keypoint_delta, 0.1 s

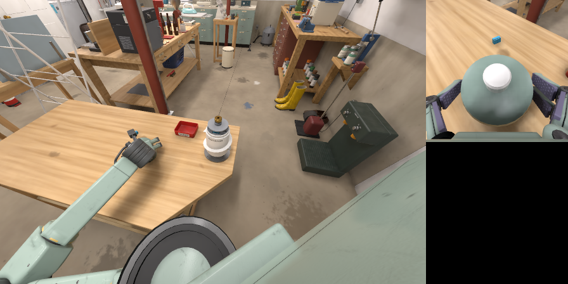R -323 510 406, -42 68 61, 82 0 57, 120. Base. Camera 550, 0 75 66, 100 0 0

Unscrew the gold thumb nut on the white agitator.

R500490500 B500500500
